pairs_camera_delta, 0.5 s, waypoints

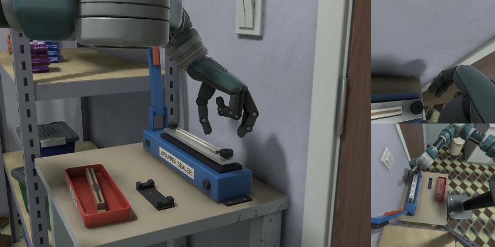R 73 9 805, 0 97 25, 99 3 -13, 47, tips 15 16 124, 23 78 125, 6 78 125, -10 40 64, -22 40 57. Base. Camera 350, -1 -97 -26

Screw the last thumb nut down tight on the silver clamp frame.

position x=-49 y=-41 z=-38 rotation rx=+0.0 ry=-17.4 rz=-4.7 grip=+3 thumb thumb_x=+0 thumb_y=-2 thumb_z=+0 index index_x=+0 index_y=+1 index_z=+0 middle middle_x=+0 middle_y=+1 middle_z=+0 ring ring_x=+0 ring_y=+0 ring_z=+2 little little_x=+1 little_y=-1 little_z=+2 | base forward=+0 left=+0 turn_left=+0.0
